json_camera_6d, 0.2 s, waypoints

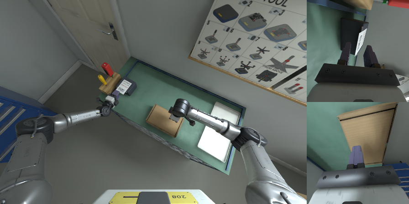R 138 92 720, 0 36 93, -48 82 -32, 0. L -277 -60 844, 33 -70 63, 17 -61 -77, 37. Base. Head 0 69. Camera 852, 0 -36 -93
{"right": {"position": [0.138, 0.092, 0.720], "rotation": [0.877, 0.448, -0.173, -0.480, 0.818, -0.317], "gripper": 0.000}, "left": {"position": [-0.277, -0.060, 0.844], "rotation": [-0.929, -0.361, 0.078, 0.174, -0.614, -0.770], "gripper": 0.037}, "base": [0.000, 0.000, 0.000], "head": [-0.002, 1.201]}

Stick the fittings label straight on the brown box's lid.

{"right": {"position": [0.138, 0.092, 0.720], "rotation": [0.877, 0.448, -0.173, -0.480, 0.818, -0.317], "gripper": 0.000}, "left": {"position": [-0.273, -0.065, 0.846], "rotation": [-0.929, -0.361, 0.078, 0.173, -0.614, -0.770], "gripper": 0.034}, "base": [0.000, 0.000, 0.000], "head": [-0.002, 1.201]}
